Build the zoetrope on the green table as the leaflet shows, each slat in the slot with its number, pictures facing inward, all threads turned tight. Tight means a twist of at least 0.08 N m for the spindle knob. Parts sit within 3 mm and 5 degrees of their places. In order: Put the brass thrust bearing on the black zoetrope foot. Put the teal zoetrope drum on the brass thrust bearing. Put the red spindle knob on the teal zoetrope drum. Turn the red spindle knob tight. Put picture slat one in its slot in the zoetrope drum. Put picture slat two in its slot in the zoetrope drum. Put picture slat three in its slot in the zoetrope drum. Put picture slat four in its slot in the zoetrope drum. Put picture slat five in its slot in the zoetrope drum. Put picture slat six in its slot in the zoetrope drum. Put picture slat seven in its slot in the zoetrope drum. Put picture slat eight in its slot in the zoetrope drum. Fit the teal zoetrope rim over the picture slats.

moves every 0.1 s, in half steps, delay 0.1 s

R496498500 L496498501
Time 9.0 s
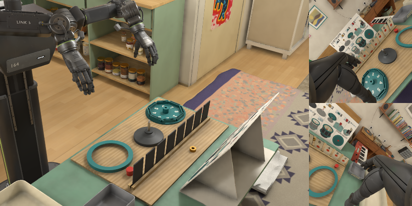C533 R444659518500600500570500428081t513490603i518589604m503590605r489590602l476588586e353610516 L491675604500600500430500572081t513510603i518411604m503410605r489410602l476412586e460648694

L499496498
L507492495505504496500
L520484484511512494500
L534476466517522489500e526446454
L545468438523534487500e538430424
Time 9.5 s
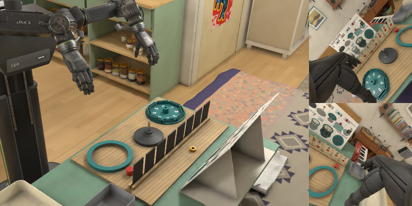C533 R444659518500600500570500428081t513490603i518589604m503590605r489590602l476588586e353610516 L492674604501600502432499573081t513510603i518411604m503410605r489410602l476412586e461646693

L546466400525548486500e551432389
L534474355522562490500e557440355
L509490313515574494500e558462325
L480514279506582500500e553494303
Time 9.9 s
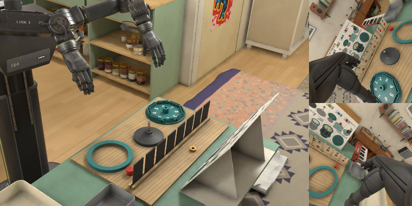C533 R444659518500600500570500428081t513490603i518589604m503590605r489590602l476588586e353610516 L500669589510598515453491588081t513510603i518411604m503410605r489410602l476412586e470634671

L449538265496582508500e542530297
L424558272488578515500e526560307
L411570296482568521500e510576328
L411570335479556525500e499580360
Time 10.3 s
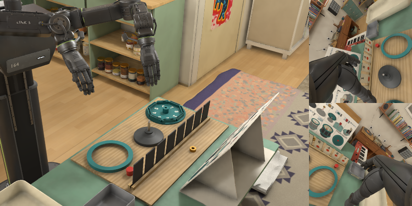C533 R444659518500600500570500428081t513490603i518589604m503590605r489590602l476588586e353610516 L495673557512599512490489599081t513510603i518411604m503410605r489410602l476412586e475636648

R497498503 L424558377481540522500e492572398
L446540424487524516500e492554433
hold
L484508487
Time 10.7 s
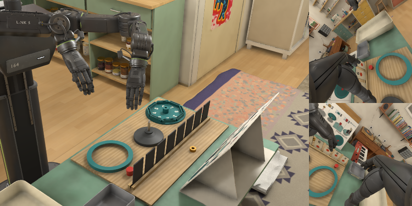C533 R444659518500600500570500428081t513490603i518589604m503590605r489590602l476588586e353610516 L483683534501600502516498599081t513510603i518411604m503410605r489410602l476412586e474647629

hold
hold
hold
hold
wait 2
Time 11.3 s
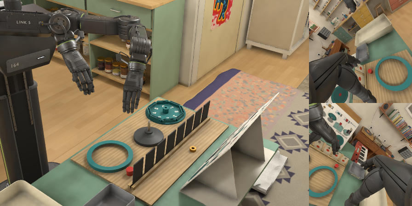C533 R444659518500600500570500428081t513490603i518589604m503590605r489590602l476588586e353610516 L482684532500600500518500598081t513510603i518411604m503410605r489410602l476412586e474649627

L496496501
hold
hold
L496498501
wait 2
B501501501
B507506505
